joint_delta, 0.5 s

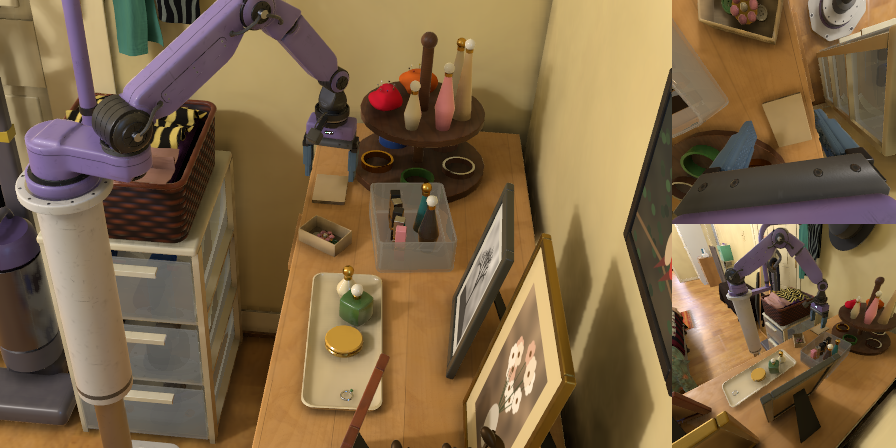R joints 11 -56 56 85 0 39 -39, 446 286 71, -1 -1 -100, -99 11 0, 82. Camera 575 -1202 1062, -6 80 -60, 100 10 2

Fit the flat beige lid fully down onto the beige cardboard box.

R463515565444498488459500
